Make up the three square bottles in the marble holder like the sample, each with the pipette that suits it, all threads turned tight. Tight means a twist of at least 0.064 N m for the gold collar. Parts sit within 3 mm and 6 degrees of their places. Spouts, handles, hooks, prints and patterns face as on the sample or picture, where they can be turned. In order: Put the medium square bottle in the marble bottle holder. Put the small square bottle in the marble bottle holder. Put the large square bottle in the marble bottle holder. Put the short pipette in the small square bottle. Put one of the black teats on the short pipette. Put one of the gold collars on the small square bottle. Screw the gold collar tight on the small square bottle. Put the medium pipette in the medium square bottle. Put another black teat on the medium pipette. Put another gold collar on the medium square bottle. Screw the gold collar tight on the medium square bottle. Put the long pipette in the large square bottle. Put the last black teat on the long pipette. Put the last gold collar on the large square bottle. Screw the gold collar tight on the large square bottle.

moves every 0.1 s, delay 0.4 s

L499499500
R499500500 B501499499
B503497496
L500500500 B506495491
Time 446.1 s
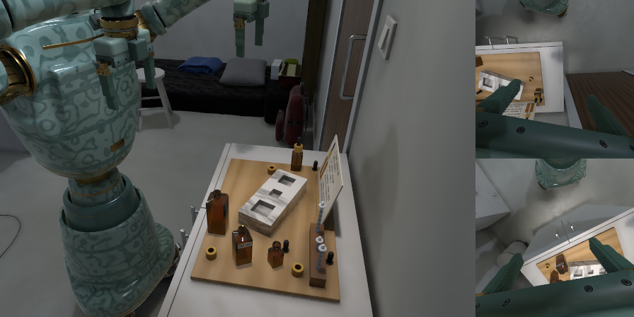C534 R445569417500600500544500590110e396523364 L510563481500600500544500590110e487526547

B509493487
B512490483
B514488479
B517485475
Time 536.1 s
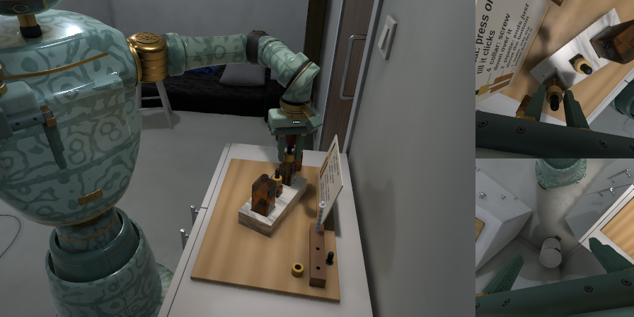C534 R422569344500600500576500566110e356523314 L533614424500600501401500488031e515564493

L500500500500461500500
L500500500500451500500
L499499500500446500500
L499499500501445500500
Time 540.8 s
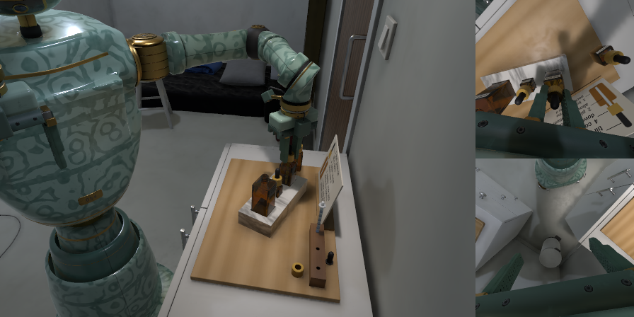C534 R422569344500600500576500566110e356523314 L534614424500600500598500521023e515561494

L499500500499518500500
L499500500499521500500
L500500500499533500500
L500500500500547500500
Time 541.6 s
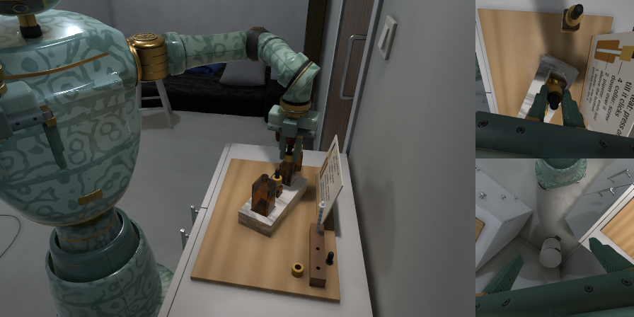C534 R422569344500600500576500566110e356523314 L534614424500600500586500449023e515562493

L499500500500555500500
L499500500499555500500
L499500500499555500500
L500500500499555500500
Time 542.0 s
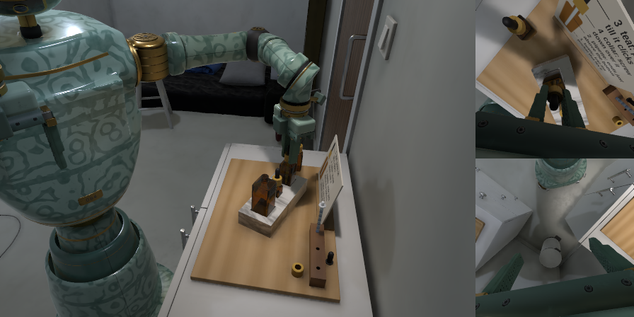C534 R422569344500600500576500566110e356523314 L534614424500600500521500402023e515562493

L500500500500555500500
L500500500500554501500
L499500500499546501500
L499500500499534500510e500498500
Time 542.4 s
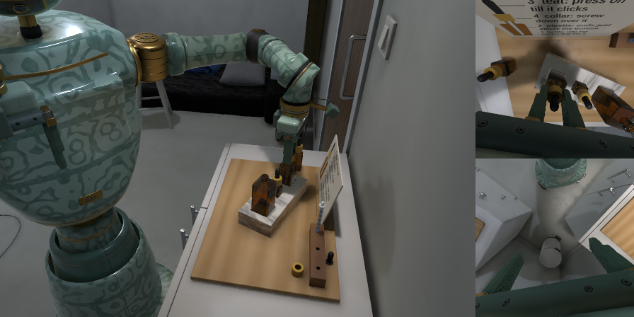C534 R422569344500600500576500566110e356523314 L533614424500600500442500418023e515564493

L499500500500518500508
L500500500500506500500
hold
L499499501500498500500
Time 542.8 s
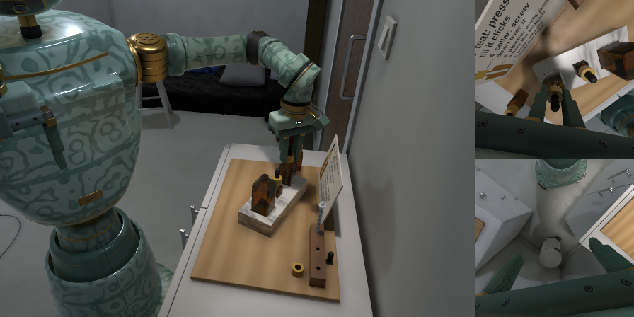C534 R422569344500600500576500566110e356523314 L534614424500600500403500477023e515564493

L499499501500488500500
L500499500500475500500
L500499500500461500500
L500499500500452500500
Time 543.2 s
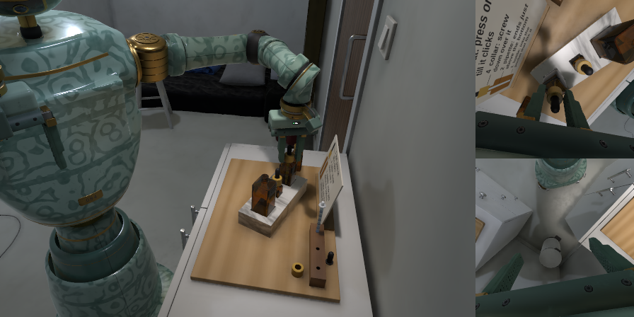C534 R422569344500600500576500566110e356523314 L534614424500600500401500488031e515564493

L499500501500449500500
L499500501501447500500
L500500500501447500500
L500499500500447500500
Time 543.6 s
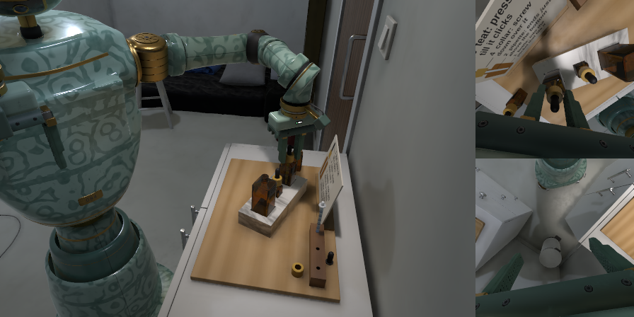C534 R422569344500600500576500566110e356523314 L534614424500600500421500439031e515564493

L500499500500448500500
L499499501501448500500
L499500500501447500500
L500500500500449500500e500495500
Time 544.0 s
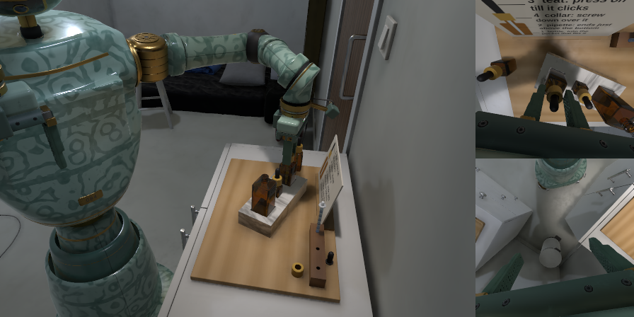C534 R422569344500600500576500566110e356523314 L534614424500600500489500401031e515563493

L500499500500458500500
L500499501500469500500
L499500500500483500500
L500500500500494500500
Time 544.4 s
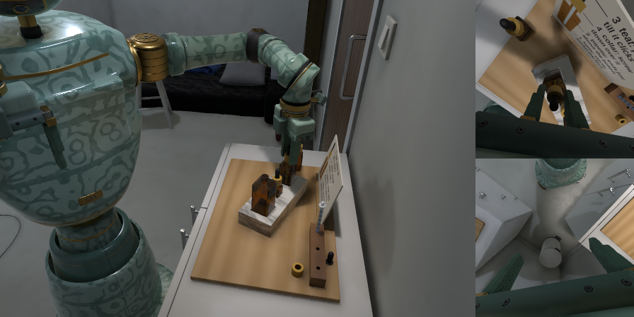C534 R422569344500600500576500566110e356523314 L533614424499600500562500422031e515562493

L500499500
L499499500500500500469
L499499500
hold
